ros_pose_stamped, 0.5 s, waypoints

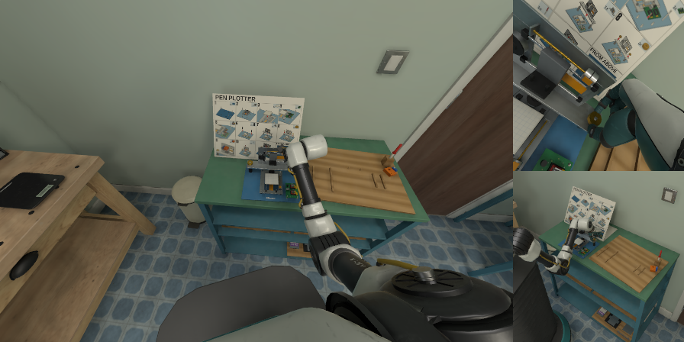R 549 -330 74, -1 0 -100, 96 -28 -1, 9, tips 15 31 124, 16 66 124, 6 45 63, -10 42 57, -22 42 52. Base. Head -15 48. Camera 82 -24 655, 62 -17 -76, -26 -97 1
pose: {position: {x: 0.5490, y: -0.3298, z: 0.0744}, orientation: {x: -0.799, y: -0.602, z: 0.004, w: 0.002}}
gripper: {position: 0.0094}
thumb: {thumb_x: 0.0151, thumb_y: 0.0311, thumb_z: 0.1241}
index: {index_x: 0.0162, index_y: 0.0657, index_z: 0.1242}
middle: {middle_x: 0.0064, middle_y: 0.0452, middle_z: 0.0630}
ring: {ring_x: -0.0099, ring_y: 0.0423, ring_z: 0.0565}
little: {little_x: -0.0219, little_y: 0.0416, little_z: 0.0517}
base: {forward: 0.0000, left: 0.0000, turn_left: 0.000}
head: {pan: -0.260, tilt: 0.837}

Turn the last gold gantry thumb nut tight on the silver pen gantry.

pose: {position: {x: 0.5499, y: -0.3299, z: 0.0744}, orientation: {x: -0.799, y: -0.602, z: 0.004, w: 0.002}}
gripper: {position: 0.0053}
thumb: {thumb_x: -0.0012, thumb_y: 0.0354, thumb_z: 0.1242}
index: {index_x: 0.0320, index_y: 0.0625, index_z: 0.1243}
middle: {middle_x: 0.0064, middle_y: 0.0452, middle_z: 0.0674}
ring: {ring_x: -0.0099, ring_y: 0.0417, ring_z: 0.0595}
little: {little_x: -0.0209, little_y: 0.0407, little_z: 0.0547}
base: {forward: 0.0001, left: -0.0001, turn_left: 0.000}
